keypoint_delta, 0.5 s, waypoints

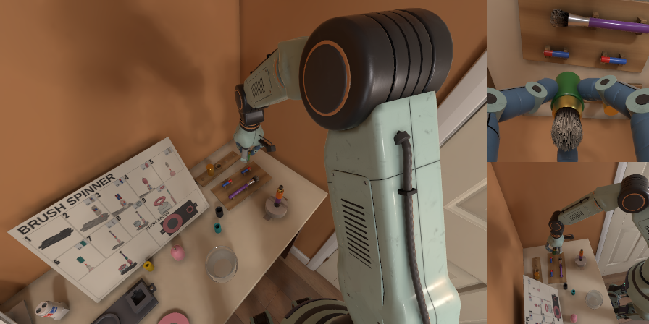R 12 558 505, -4 99 13, -96 0 -28, 21, tips 0 -18 146, 15 9 146, -17 10 146. Base. Camera 728, 0 77 64, 100 0 0

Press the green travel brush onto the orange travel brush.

R572475423495502476523503485t500513494i483491490m518489490 B500500500
